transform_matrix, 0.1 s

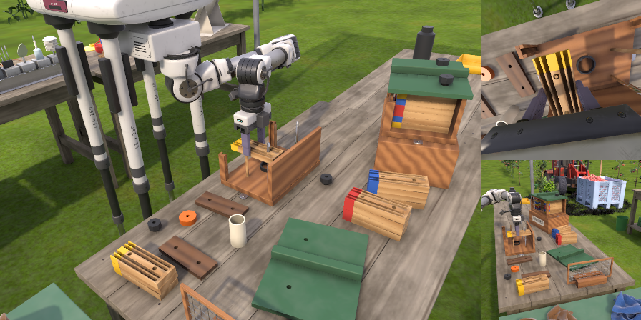R 552 -39 135, 0 0 -100, 1 100 0, 55. Base. Camera 1127 -766 672, -55 64 -53, 77 63 -5
matrix: -1.000 0.007 0.003 0.552 0.007 1.000 0.003 -0.039 -0.003 0.003 -1.000 0.135; gripper: 0.055
base: 0.000 0.000 0.000

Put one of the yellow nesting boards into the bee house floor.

matrix: -1.000 0.007 0.005 0.552 0.007 1.000 -0.006 -0.039 -0.005 -0.006 -1.000 0.103; gripper: 0.044
